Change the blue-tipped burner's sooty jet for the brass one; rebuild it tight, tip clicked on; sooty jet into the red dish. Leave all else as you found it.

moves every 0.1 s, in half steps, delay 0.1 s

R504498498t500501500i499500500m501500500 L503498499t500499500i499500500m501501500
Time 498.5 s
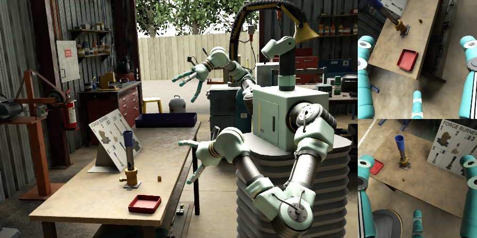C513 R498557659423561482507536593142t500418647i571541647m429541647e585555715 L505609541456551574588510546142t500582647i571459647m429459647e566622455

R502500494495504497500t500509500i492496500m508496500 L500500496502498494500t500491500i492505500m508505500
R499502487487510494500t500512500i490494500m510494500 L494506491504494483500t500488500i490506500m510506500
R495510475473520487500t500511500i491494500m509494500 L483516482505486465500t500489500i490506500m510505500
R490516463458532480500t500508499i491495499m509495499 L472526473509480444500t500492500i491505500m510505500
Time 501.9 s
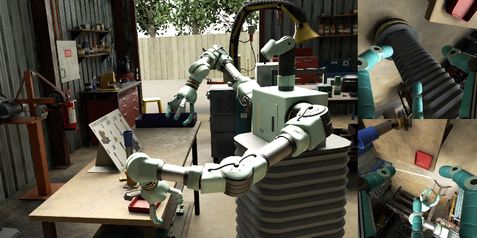C513 R489583613453584472577524441081t500451647i542524647m458524647e544521693 L475639515524582552440471574090t500553647i546473647m454474647e531596473

L492500509 B533469458
B540462450
B544458444
B546455442
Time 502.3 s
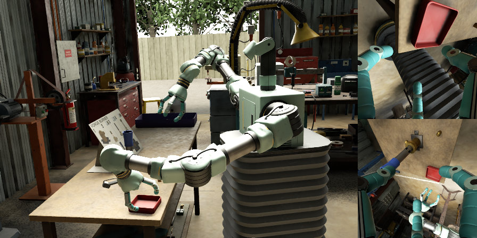C513 R475584639450584478569523432081t500451647i542524647m458524647e542521708 L450639543531582548450471582090t500553647i546473647m454474647e504596492

B545456442
B543458444
B539463449
B533469458
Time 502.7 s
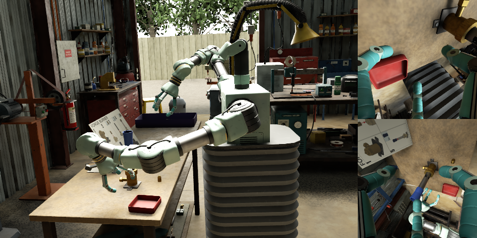C513 R466584674447584486557523421081t500451647i542524647m458524647e544521730 L425639584539582542464471589090t500553647i546473647m454474647e469596523

B524477469
B515486481
hold
hold
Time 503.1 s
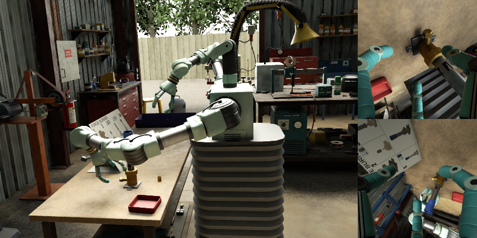C513 R464584692446584490550523417081t500451647i542524647m458524647e546521743 L415639605542582538472472592090t500553647i546473647m454474647e452596544

hold
hold
hold
hold
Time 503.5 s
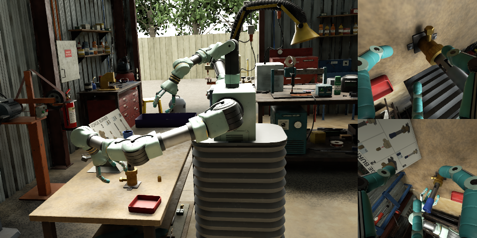C513 R465583689446584491550524417081t500451647i542524647m458524647e546521743 L416639603542582539472471591090t500553647i546473647m454474647e452596544

hold
hold
hold
hold
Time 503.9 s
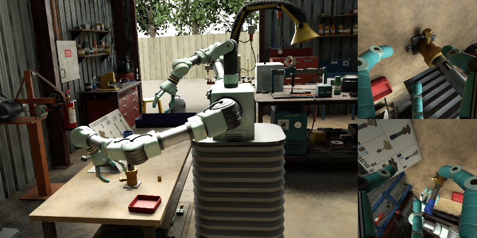C513 R464584690446584491550523417081t500451647i542524647m458524647e546521743 L415639604542582539472471591090t500553647i546473647m454474647e452596545

hold
hold
L507502504t500495500i495503500m505503500
L514508511t500488500i490506500m510506500
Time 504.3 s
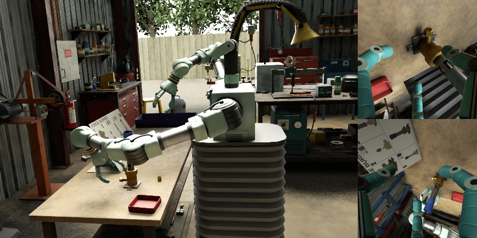C513 R464584690446584491550523417081t500451647i542524647m458524647e546521743 L416639604542582539471471591090t500553647i546473647m454474647e452596545

L527518522i490506500m510506500
L536526533t500489500i490506500m510505500
L542534541t500490498i487508497m513507497
L545534545t500497500i498501500m503501500
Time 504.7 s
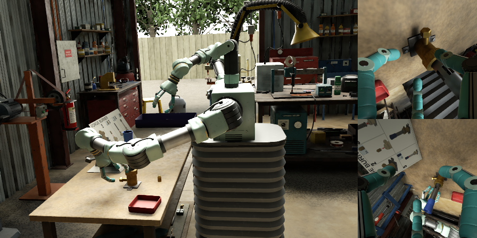C513 R464584690446584491550523417081t500451647i542524647m458524647e546521743 L420643608542582539472471591063t500539647i535480647m465480647e453600545

L541530540t500491498i490506498m510506498
L536520533501500498500t500501500i503498501m497499501
L525512521i502499501
L521508516t500504501
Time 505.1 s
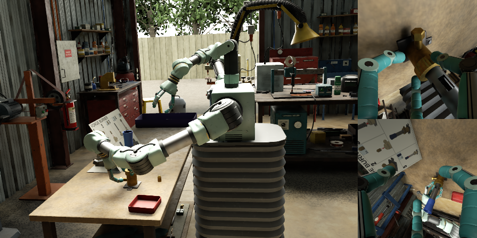C513 R464584690446584491550523417081t500451647i542524647m458524647e546521743 L426648615542582539471471591052t500535646i529484646m472480646e455607546

Lm496503501
L513500506
Li498501500m499505500
L506498499500498500500t500493498i491505497m510507497
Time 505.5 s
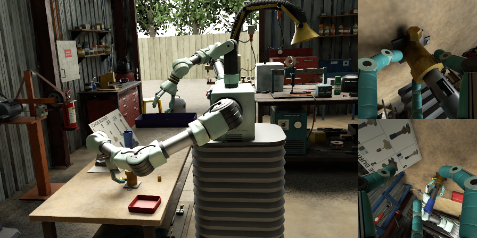C513 R464584690446584491550523417081t500451647i542524647m458524647e546521743 L428649616542582539471471591061t500539647i532482647m466479647e455608547

L502498497500496500500t500487497i484509495m517510495
L502498497500492500500t500485496i484509494m519512493
L504496493500484500500t500488497i492504497m514511495
L505498492499472502500t500492498i502499501m509509497
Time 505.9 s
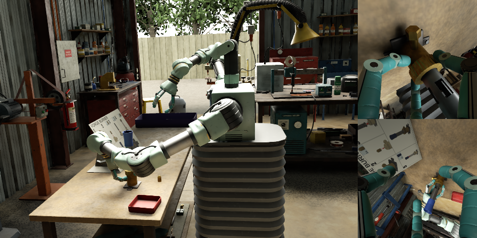C513 R464584690446584491550523417081t500451647i542524647m458524647e546521743 L428649617541582540468471590047t500538646i517490642m470477646e456609547

L510498488499450502500t500494499i508496504m505509499e539558461
L513498487500428500500t500495499i509495504m502507500
L519498486500414500500t500496499i507496502m501507500
L521498490502408501500t500497499i505497501m501505500
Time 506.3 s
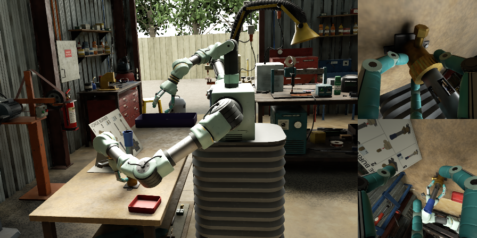C513 R464584690446584491550523417081t500451647i542524647m458524647e546521743 L429649616526582551441472576053t500539647i523487645m469478646e462618540

L521498492500408500500i504498501m501504500
L521498497500408500500i503498501e555552469
L520498498500410500500t500494499i499500500m504504499e539528468
L521498501502412501500t500491498i494503498m509507497e522510469
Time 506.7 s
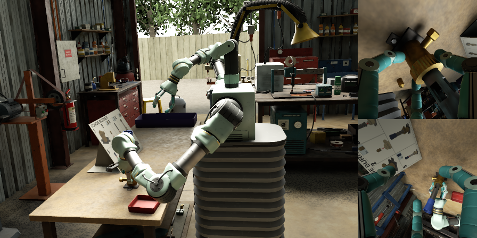C513 R464584690446584491550523417081t500451647i542524647m458524647e546521743 L432649615494582556410471532058t500540647i528484646m468478647e474631533

L517496504503426499500t500490498i493504497m510508497e508500479
L514496504503440499500t500492498i496503498m509507497e493484486
L511496505501450498500t500494499i501500501m505506499e467448477
L511496505500456500500t500495499i504498501m503506499e442404465
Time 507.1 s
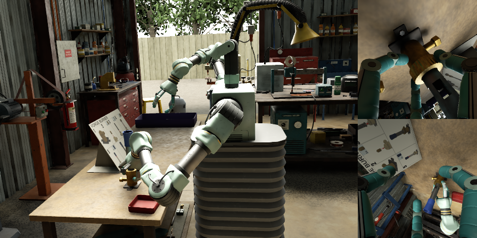C513 R464584690446584491550523417081t500451647i542524647m458524647e546521743 L434649616470582549405471490052t500539647i522487644m470478646e476631529

L510496504500460500500t500496500i505497502m501505500e428376468
L508496505500466500500t500497499i504497501m500505500e424362485
L508496505501468498500i504498501m499504500e426352505
L508498505501470498500t500497499e426334526
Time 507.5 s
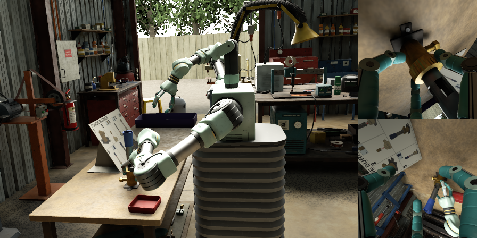C513 R464584690446584491550523417081t500451647i542524647m458524647e546521743 L435649617459582541410471468056t500540647i527485646m470478646e465612524

L510498506501470498500t500494499i499500500m501505500e431324553
L510498506500468500500t500490498i494503498m506507498e437312583
L510498504498464499500t500484496i488507496m513510496e451306618
L506496502498460499500t500479495i485509494m517512494e469338630
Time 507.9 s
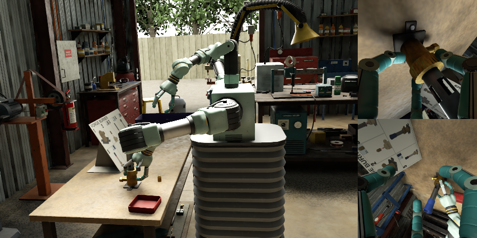C513 R464584690446584491550523417081t500451647i542524647m458524647e546521743 L435649618452581533418471451055t500541647i525485645m470480646e453582531

L506496502498458499500t500482495i491505496m513511495e484402611
L510498504498456499500t500489498i502499501m506510498e491476577
L511498509498444499500t500492498i507496503m502510499e490516572
L510498514500428500500t500494499i509495504m501509500
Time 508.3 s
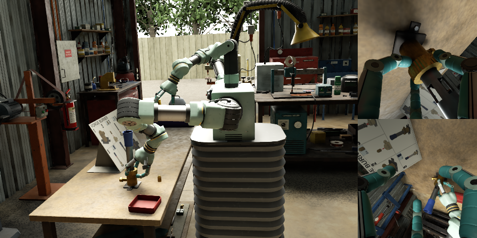C513 R464584690446584491550523417081t500451647i542524647m458524647e546521743 L435649618446582519433471432048t500539647i518490642m471478646e448561550

L508498517500416500500t500495499m500508500
L504498519500410500500t500496499i505497501m501507499
L502498520498410499500t500497499i504497501m501506499
L500498519500410500500t500497499m501505499
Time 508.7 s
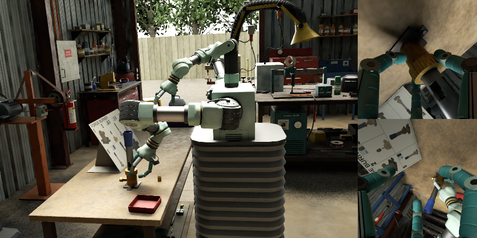C513 R464584690446584491550523417081t500451647i542524647m458524647e546520743 L436649620443582490475472408056t500540647i526485645m468479647e447566567

L496498517500410500500
L493498515500410500500t500492499i498501499m505505499
L491496513500410500500t500488497i493505497m510508497
L490496512500412500500t500484496i487508495m516511495e515540555
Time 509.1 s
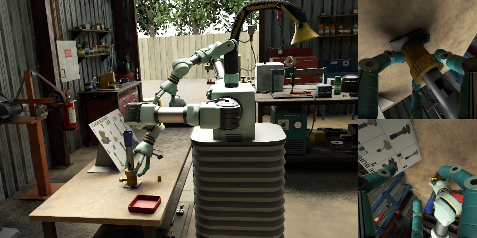C513 R464584690446584491550523417081t500451647i542524647m458524647e546520743 L435649623458582461528471408057t500540647i527484646m468479647e449571581

L495498508500436500500t500487497i491505497m514510496e511536538
Lt500490498i499500500m509508497
L503498502500492500500t500493498i506497502m506507498
Lt500494499i508496503m504506499
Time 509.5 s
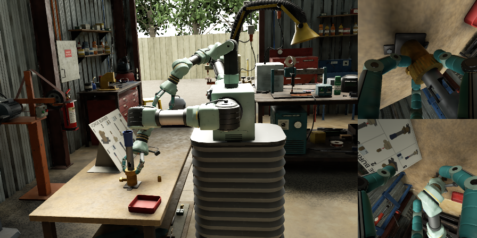C513 R464584690446584491550523417081t500451647i542524647m458524647e546521743 L433649624474582449558471424050t500539647i518489643m468479647e451576588

Lt500496499i507496502m504505499
Lt500497499m503504499
L503498499500506500500t500499500i499500500m502502500
L504496498500514500500t500501500i497502499m501500500
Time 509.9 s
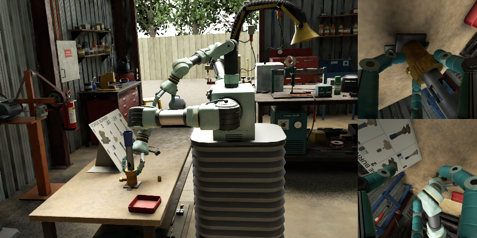C513 R464584690446584491550523417081t500451647i542524647m458524647e546521743 L434649624474582449559471424057t500540647i526485645m466479647e451576588

L507496493500544500500t500502500i498501499m500499500
L513496487502576501500t500503500i501500500m498498500
L516498479502600501500t500503500i503498500m497498500
L515498476500610500500t500505500i512493502m496499500
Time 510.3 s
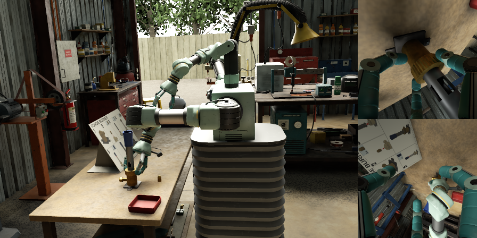C513 R464584690446584491550523417081t500451647i542524647m458524647e546521743 L435649624460582459533471410059t500543647i524486644m466477647e450574585

L512498474500610500500i512493502
L509498475500610500500t500501500i510494502m498501500
L504498474500610500500t500498500i506497501e494478375
L500498474500610500500i503498500e503458373
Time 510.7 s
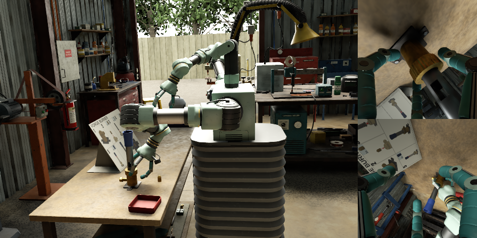C513 R464584690446584491550523417081t500451647i542524647m458524647e546521743 L436649620443582494469471410072t500546647i536479647m462477647e447570568

L498498473500610500500e513456368
L497496475501610498500e524484351
L493498477501606498500e533520341
L487498480501602498500e538534358
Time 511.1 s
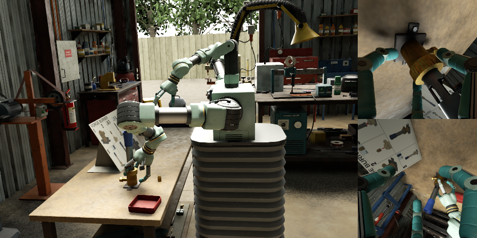C513 R464584690446584491550523417081t500451647i542524647m458524647e546521743 L435649617452582531418471450072t500544647i538478647m462478647e449564545

L485498483503588499500e533520404
L487496491503566499500
L490492496502548501500
L494496498502540501500
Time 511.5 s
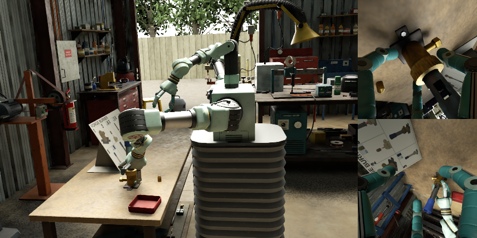C513 R464584690446584491550523417081t500451647i542524647m458524647e546521743 L434649615473582550404472496072t500544647i538478646m462478647e455567525

L497498498500536500500
L498498496501536498500
L493498496500534500500e493446541
L492496497502532501500e494468532
